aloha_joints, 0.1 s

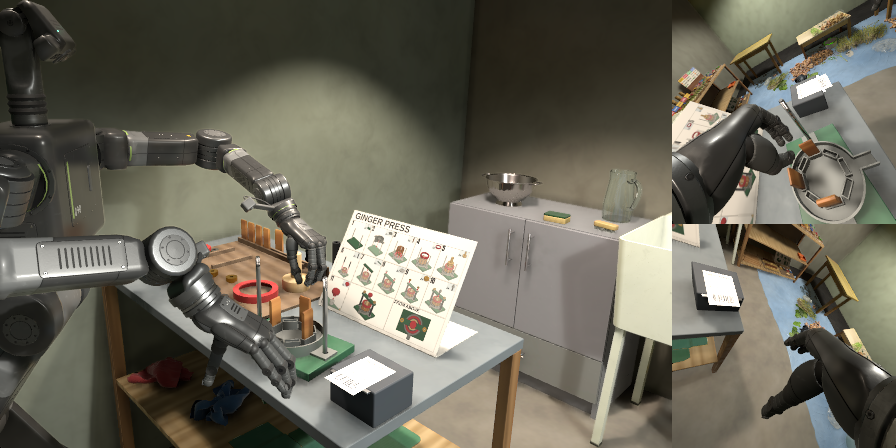R joints 69 89 -79 123 -126 57 -125, 402 -405 989, 0 0 -100, 99 -17 0, 96, tips 15 -12 123, 21 106 124, 4 106 125, -13 107 122, -28 104 102. L joints 85 33 -99 95 71 -35 32, 516 12 975, -1 -20 -98, -74 66 -13, 13, tips 15 -32 124, 23 -60 125, 6 -60 125, -10 -41 59, -22 -41 54. Torso joints 359. Base. Camera 435 -1117 1434, 13 95 -28, 99 -13 1
[1.489, 0.583, -1.726, 1.663, 1.231, -0.609, 0.558, 0.14, 0.015, -0.032, 0.124, 0.023, -0.060, 0.125, 0.006, -0.060, 0.125, -0.010, -0.041, 0.059, -0.022, -0.041, 0.054, 1.203, 1.553, -1.383, 2.138, -2.196, 0.987, -2.182, 1.00, 0.015, -0.012, 0.123, 0.021, 0.106, 0.124, 0.004, 0.106, 0.125, -0.013, 0.107, 0.122, -0.028, 0.104, 0.102, 0.359, 0.000, 0.000, 0.000]

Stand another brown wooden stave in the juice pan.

[1.497, 0.755, -1.717, 1.793, 1.137, -0.668, 0.685, 0.14, 0.015, -0.033, 0.124, 0.023, -0.061, 0.125, 0.006, -0.061, 0.125, -0.010, -0.041, 0.065, -0.021, -0.039, 0.057, 1.205, 1.554, -1.381, 2.139, -2.194, 0.990, -2.184, 1.00, 0.015, -0.012, 0.123, 0.021, 0.106, 0.124, 0.004, 0.106, 0.125, -0.013, 0.107, 0.122, -0.028, 0.104, 0.102, 0.358, 0.000, 0.000, 0.000]
